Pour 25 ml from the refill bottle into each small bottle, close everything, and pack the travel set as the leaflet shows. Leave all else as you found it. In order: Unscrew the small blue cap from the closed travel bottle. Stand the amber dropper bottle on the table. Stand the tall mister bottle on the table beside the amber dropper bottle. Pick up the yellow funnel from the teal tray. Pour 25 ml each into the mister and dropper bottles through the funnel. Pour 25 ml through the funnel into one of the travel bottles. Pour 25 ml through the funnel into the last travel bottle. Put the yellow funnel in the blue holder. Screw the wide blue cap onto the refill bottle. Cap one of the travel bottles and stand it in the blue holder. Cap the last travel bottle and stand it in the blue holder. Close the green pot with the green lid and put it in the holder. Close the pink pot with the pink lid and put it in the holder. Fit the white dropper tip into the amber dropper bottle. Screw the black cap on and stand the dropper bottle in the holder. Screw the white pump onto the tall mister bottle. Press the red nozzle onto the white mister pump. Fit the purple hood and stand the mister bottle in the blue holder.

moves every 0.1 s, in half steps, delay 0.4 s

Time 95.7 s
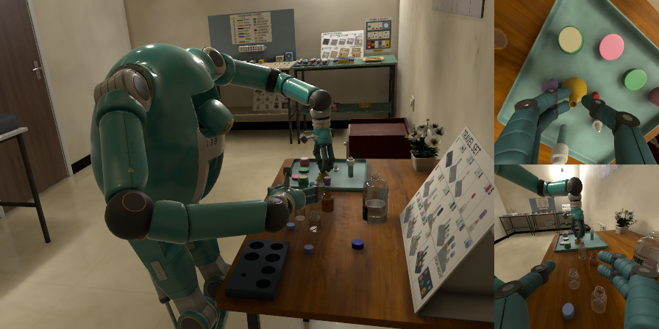C520 R525611514532515594595500468062t500460645i512539647m488539647e438583432 L554631601500600500470500595014t500515645i512484646m488484646e520563666

Lt500495500i500505500m500505500
Lt500500499i500506500m500506500
Lt500497499i500503499m500502499
Lt500494497i500504498m500504498
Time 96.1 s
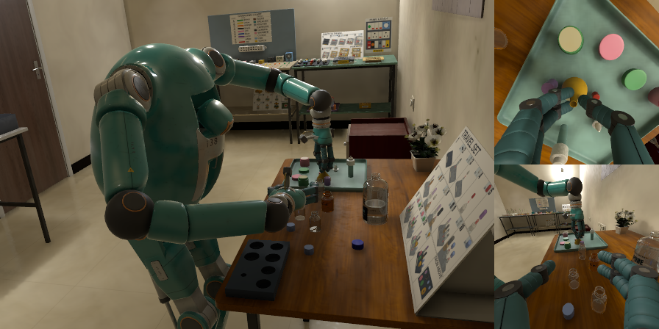C520 R525611514532515594595500468062t500460645i512539647m488539647e438583432 L554631601500600500470500595004t500510646i512489647m488489647e520563666

Lt500491496i500504497m500504497
Li500505497m500505497
Lt500492497m500505498
hold
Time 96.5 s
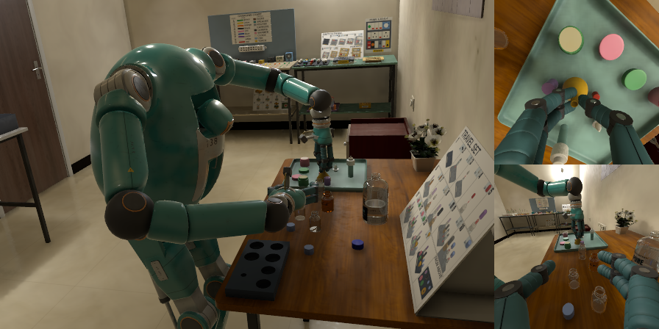C520 R525611514532515594595500468062t500460645i512539647m488539647e438583432 L555631601500600500470500595000t500510646i512492647m488492647e520563666

hold
R505498511t500502500i500498500m500498500e503508508 L500484500
R511494527t500506500i500495500m500495500e510516513 L500464498498500502500
R520490548498500500500t500502500i500498500m500498500e528512515 L499446492492496503500
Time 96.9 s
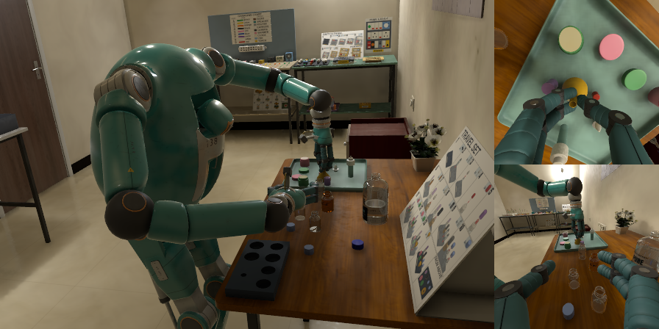C520 R525611514532515594595500468062t500460645i512539647m488539647e438583432 L555631601500600500470500595000t500508645i512492646m488492646e520563666

R528490565496500500500t500499500i500501500m500501500 L497442488485490506500
R533490575496498500500i500502500m500502500 L495452476471480512500
R534498579496498502500m500501500 L490470469460474519500
R533504577496500500500 L488482463454470524500
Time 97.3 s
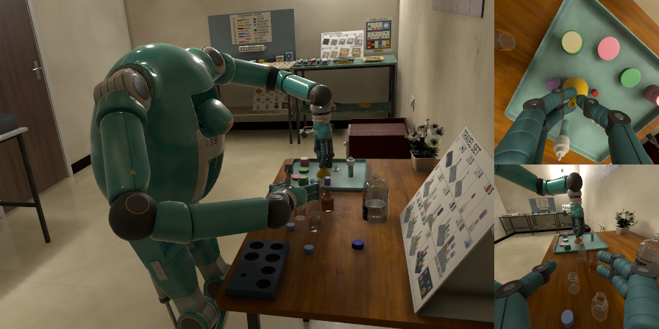C520 R527610518532515594595500468057t500463645i512537647m488537647e440585434 L554626601499600499470501595000t500507645i512492646m488492647e520561667

R531508571496500500500 L487488461451468526500e470512522
R522508552 L487492459451470530500
R514506533498500500500 L489492459452472534500
R506504515 L487494457454474536500
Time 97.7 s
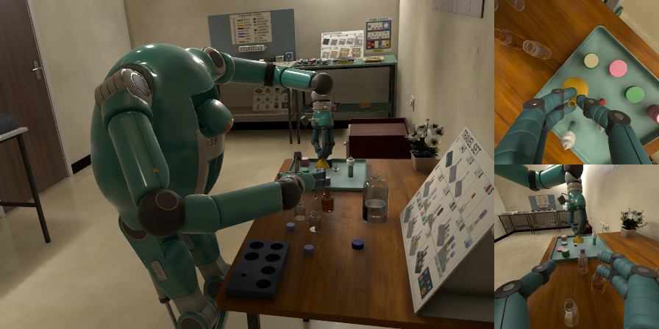C520 R534609535530518594595500469060t500461645i512538647m488538647e451587439 L552617594491596475454518587000t500507645i512492646m488492647e517558671

L485492458454476538500
R500500500 L485492458455478542500
L485496456455480544500
L485496456457484543500
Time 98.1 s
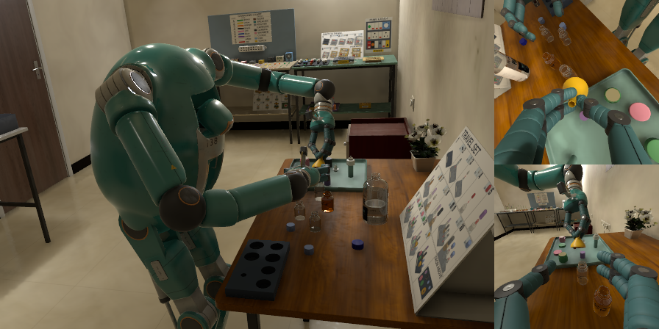C520 R538611545530519593595500469060t500461645i512538647m488538647e461588445 L549614584479577440430532564000t500507645i512492646m488492647e511563674

L485496456457488545500
L485498456459490545500
L485500459463492541500
L488502469472496532500
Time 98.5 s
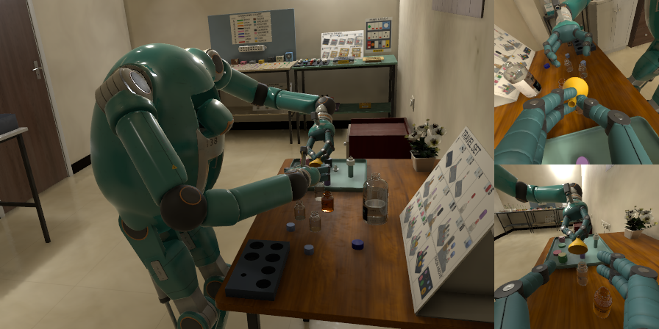C520 R538611545530520593595500469060t500461645i512538647m488538647e461588445 L546612574472544415412524541000t500507645i512492646m488492647e505577671

L493504479482498520500
L497502490491500509500
L498502498
hold
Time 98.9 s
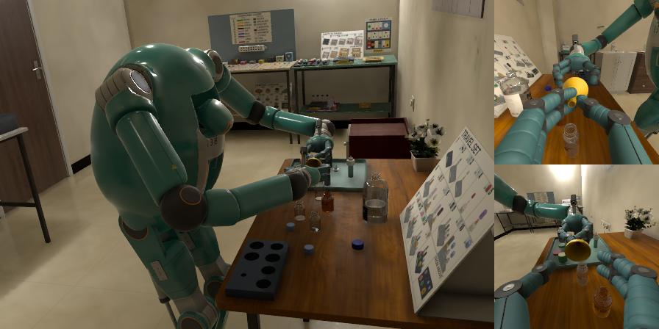C520 R538611545530520593595500469060t500461645i512538647m488538647e461588445 L543610565470507405405505531000t500507645i512492646m488492647e500592663

hold
hold
R501498508500504500500
R504496514500510498500
R504496520500510498500
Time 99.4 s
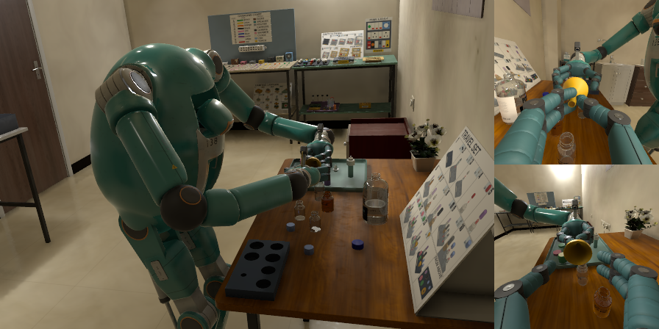C520 R538611545530520593595500469060t500461645i512538647m488538647e461588445 L542610563469500405405500531000t500507645i512492646m488492647e499596659

R507496523500508500500
R507496521
R506498513e515494504
R503502508e508496503
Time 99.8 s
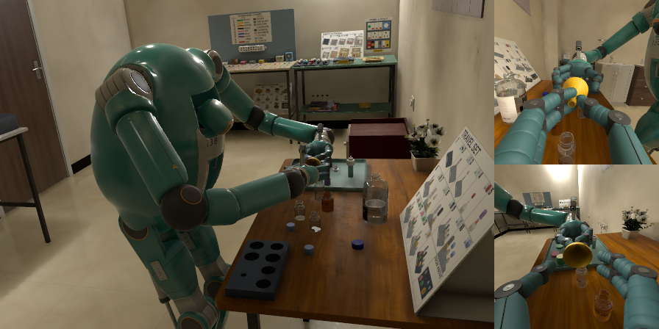C520 R538610547534520592594499465060t500461645i512538647m488538647e461588445 L542610563469500405405500531000t500507645i512492646m488492647e499596659

Re502498502
R500500500
hold
Rt500504500i500496500m500496500
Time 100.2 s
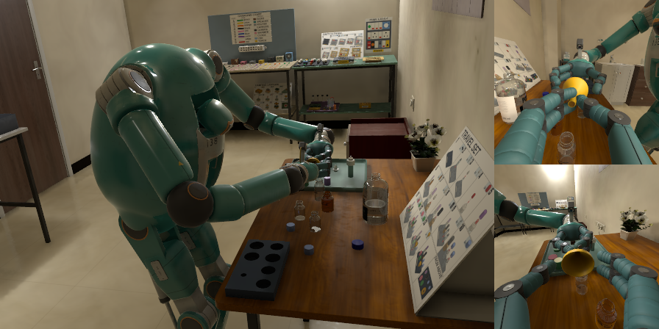C520 R540610551537520591593500463060t500461645i512538647m488538647e464587446 L542610563469500405405500531000t500507645i512492646m488492647e499596659

Rt500505500i500495500m500495500
R500500500500500502500t500505500i500495500m500495500
R500500500500500500500t500505500i500495500m500495500
Rt500505500i500495500m500495500
Rt500505500i500495500m500495500
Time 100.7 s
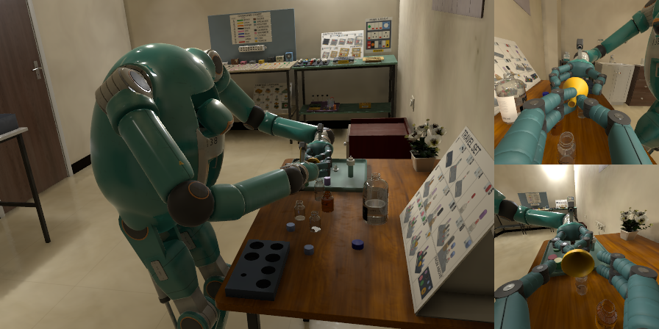C520 R540610551537520591593500463057t500462645i512537647m488536647e465586447 L542610563469500405405500531000t500507645i512492646m488492647e499596659

Rt500505500i500495500m500495500
Rt500499500i500495500m500500499
Rt500501500i500499500m500499500
Rt500504499i500498499m500497499
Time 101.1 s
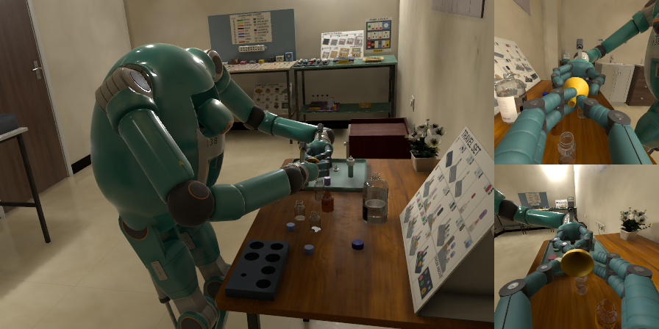C520 R540610551537520591593500463046t500468645i512531647m488531647e465586447 L542610563469500405405500531000t500507645i512492646m488492646e499596659

Rt500509498i500496499m500494499
Rt500511498i500494499m500492499 Lt500495497i500505498m500504498
Rt500509498i500494499 Lt500507501i500493501m500493501
R500500500500500502500t500509498i500493499m500492499 Lt500528503i500478503m500474503
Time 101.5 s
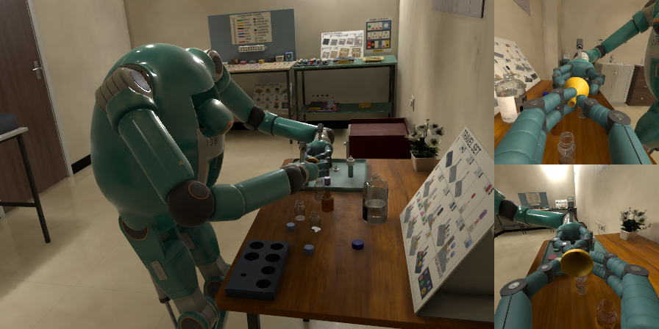C520 R540610551537520591593500463044t500468646i512528647m488531647e465586447 L542610563469500405405500531000t500507645i512492646m488492646e499596659

R500500500500500500500 Lt500542502i500462502m500459501
Lt500535500
Lt500525497i500472497m500474497
R500498498
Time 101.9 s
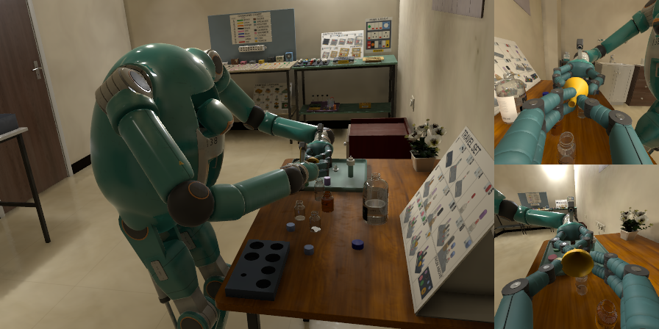C520 R540610551537520591593500463041t500471645i512528647m488530647e465586447 L542610563469500405405500531003t500510645i512490647m488490647e499596659

R497498494500500498500 L503500508m500494499
R497496488496500497500 L508500515
R496492486485496490500 L518504514504496502500i500499500
R496486486472492481500 L527506507506492501500e513488507
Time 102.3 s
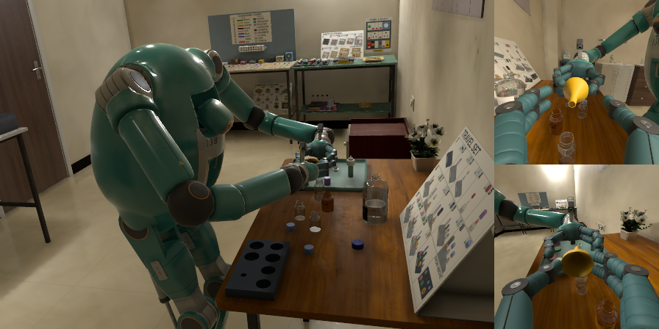C520 R540610551537520591593500463041t500471645i512528647m488530647e465586447 L542610563469500405405500531076t500548647i512456649m488453648e499596659

R497486492463490474500e551404470 L535510490510488499500
R502486496458488473500e558392481 L539514473512486499500
R502484500458486473500e564376496 L540514465512484499500
R500482500456482471500e553396506 L543520459512482499500
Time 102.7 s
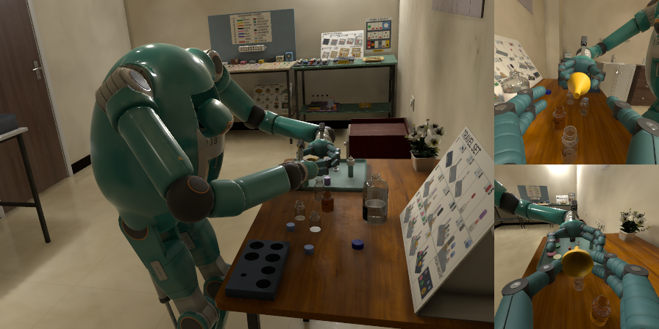C520 R539609549536523590593494464041t500471645i512528647m488530647e465583444 L544611565471501404404500529089t500554645i512447646m488447647e499595659

R502482500452480471500e531442510 L545524454512480499500
R504486500446478470500e530456515 L548530448512478499500
R504478502442470467500e542432527 L556532443512474497500
R504478503438462469500e549414538 L555540441510472499500
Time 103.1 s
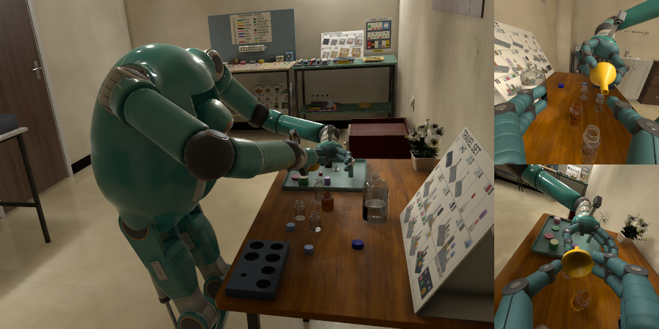C520 R539606548535544583591462481041t500471645i512528647m488530647e478559440 L554614560482510402402498518090t500554645i512447646m488447647e503594658

R504478503438458473500e548408551 L554540445508472499500
R502480502439456477500 L545538454506476497500
R504478502439452479500 L532528466504484498500
R502480504440450485500 L518518480504490500500
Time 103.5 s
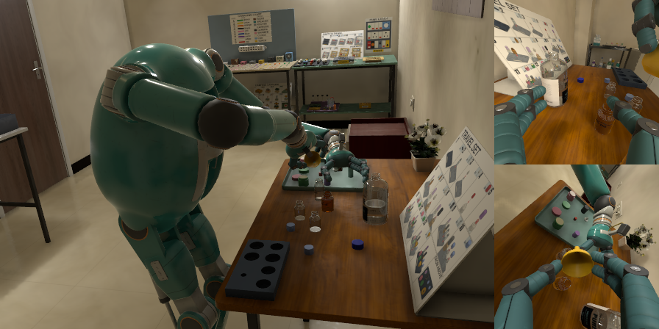C520 R539602548533567566579441519041t500471645i512528647m488530647e485546443 L566621547499518402400499500090t500554645i512447646m488447647e507596651

R502480504440448489500 L507508493502494500500
R502480504443446493500
R502482504445446496500
R502484504454454500500
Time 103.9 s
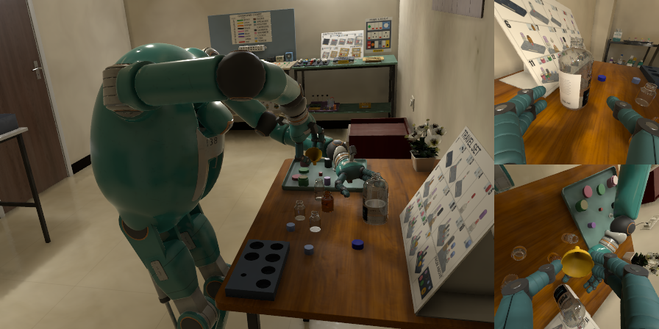C520 R540598548528587541553450569041t500471645i512528647m488530647e495527456 L575629538514521403401500486090t500554645i512447646m488447647e510599641

R502490504468468502500 L500500500
R502494502482480502500
R500498500492492501500
hold
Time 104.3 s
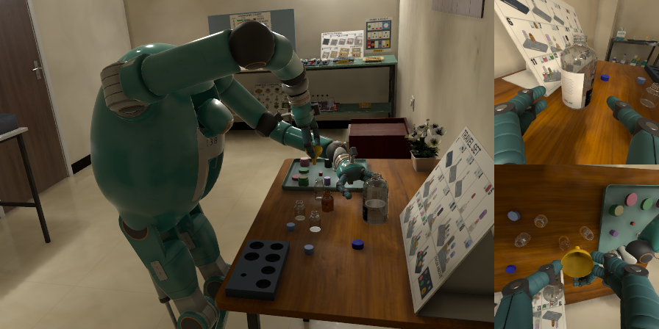C520 R540594548522597512516485597041t500471645i512528647m488530647e501514473 L575629538516522404401500484090t500554645i512447646m488447647e510599640

hold
L501498490t500497500i500503500m500503500
L501498478t500496500m500502500
L503498461t500498500m500502500
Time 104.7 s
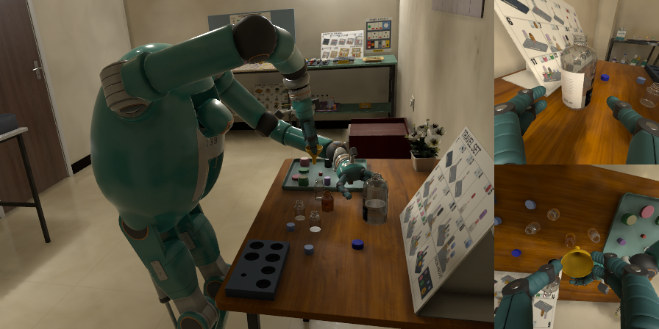C520 R540593548520598502504497600041t500471645i512528647m488530647e503512480 L575629538516522404401500484090t500554645i512447646m488447647e510599640

L506498453t500497500i500502500m500501500
L506498451t500500501i500501500
L506498453t500498500i500503500m500502500
L504500465t500501500i500500501m500501500
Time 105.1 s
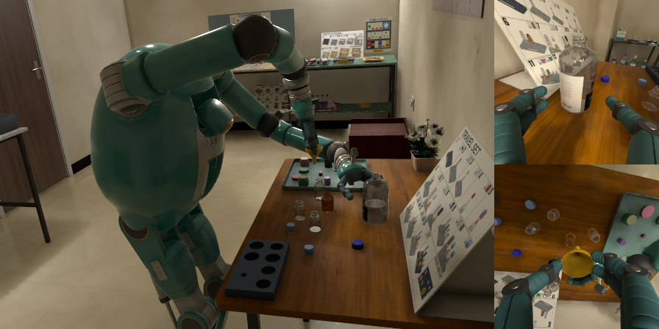C520 R540593548520598502504497600041t500471645i512528647m488530647e503512480 L575629535515522404401500484085t500551645i512449646m488449647e511599638

L504500479i500499500
Li500499500
hold
hold
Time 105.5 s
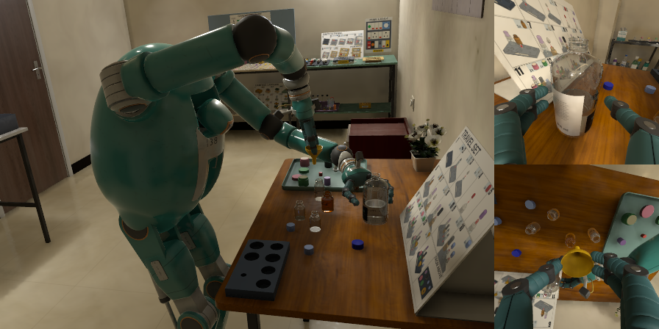C520 R540593548520598502505497600041t500471645i512528647m488530647e503512480 L577628524515522404401500484082t500550646i512451646m488450647e514600630

L500500500500500498500t500495500i500505500m500505500
hold
Lt500495500i500505500
L500500500500500502500i500505500m500505500
Li500505500m500505500
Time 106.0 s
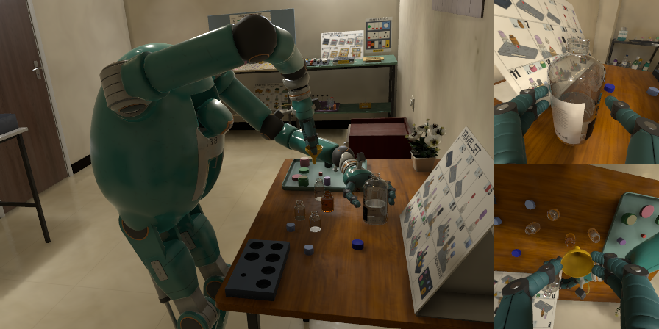C520 R540593548520598502505497600041t500471645i512528647m488530647e503512480 L577628522515522404401500484084t500551645i512450647m488450647e515599628

Lt500499500i500505500m500505500
Lt500497500i500505500m500505500
Lt500495500i500505500m500505500
Lt500495500i500499500m500505500
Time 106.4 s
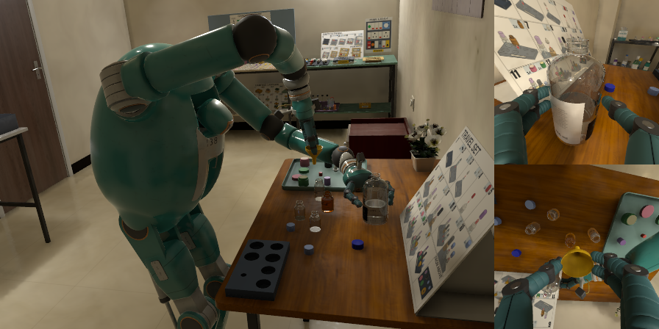C520 R540593548520598502505497600041t500471645i512528647m488530647e503512480 L577628522516522404401500484074t500546645i512455647m488455647e514600628

L500500500t500495500i500498500m500505500
Lt500495500m500500499
Lt500495500i500505500m500504500
R502500502 L500498500t500485497i500514498m500513498
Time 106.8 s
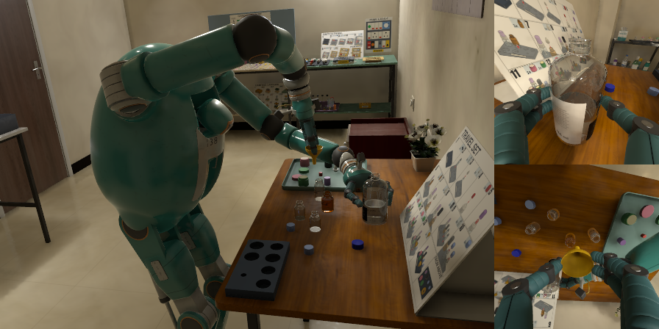C520 R540593548520598502505497600041t500471645i512528647m488530647e503512480 L577628522515522404401500484066t500543645i512460647m488460647e515599628

R505504507 L500488502t500475494i500522496m500522496
R508510515 L500474504500502496500t500473493i500521496m500523495
R511522527500502500500 L502456516500504484500t500471493i500523496m500525495
R516532536500504500500e515518542 L502446530500506470500e503486542
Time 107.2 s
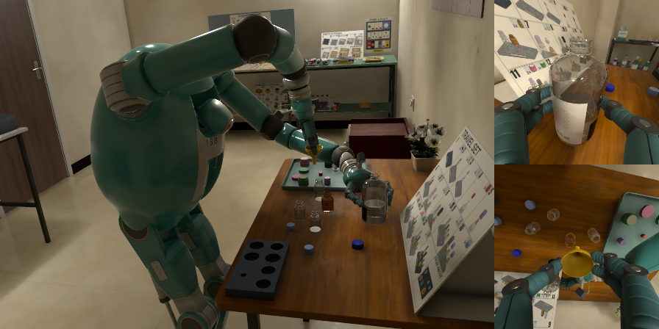C520 R540593548520598502505497600041t500471645i512528647m488530647e503512480 L577628522515522404401500484063t500540646i512459647m488461647e515599628

R519538540500504500500 L502448550502510451500
R519542538500504500500 L501454562503514439500
R516546534500504498500 L500460570502516431500
R514544531 L500464570502516429500
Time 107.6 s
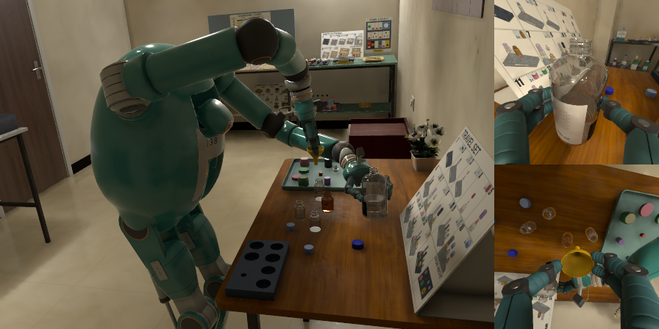C520 R542596551520598502505497600041t500471645i512528647m488530647e505514484 L577623524515521403401505486059t500538645i512463646m488463646e515598631

R509534523500502500500 L501468572501514427500
R506522513 L500470570501512427500
R503510506 L500478566500510432500e474506521
L501486560501508437500
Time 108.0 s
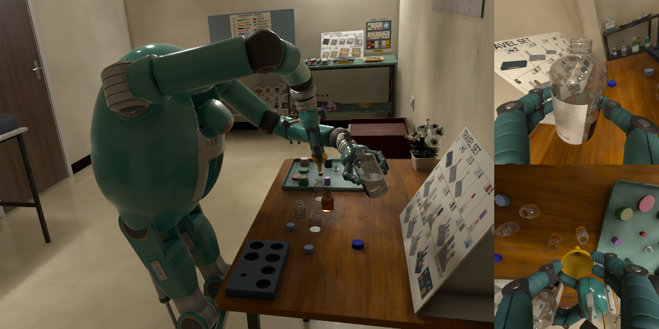C520 R546605559520598501508497600041t500471645i512528647m488530647e508521494 L577613537515516402412547495058t500539645i512463647m488463647e512598641

L502494548500506452500
L500500530500504468500
L501500512500502484500
R500500500 L500500504
